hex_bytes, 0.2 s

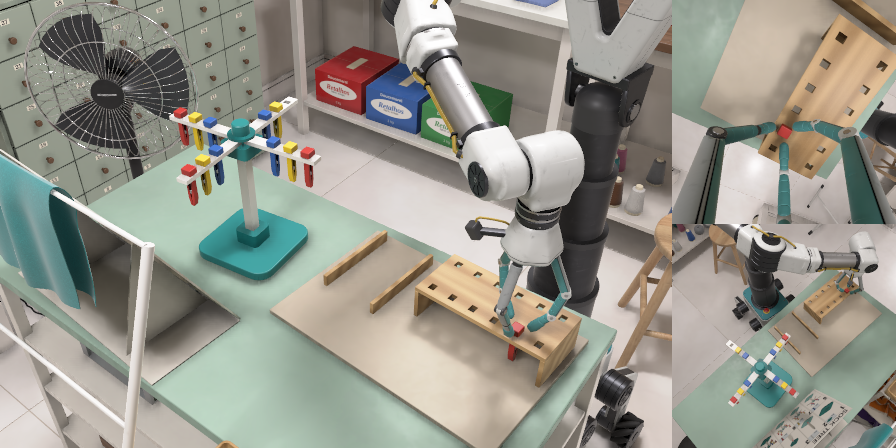R 259 810 795, 0 100 0, 67 0 74, 30, tips 0 -21 199, 19 11 199, -19 11 199. Base. Camera 907, -2 61 79, 100 2 0

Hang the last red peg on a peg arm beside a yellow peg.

8007F881E800800800DF88008338007E97ED80082F7DA7FF800800800
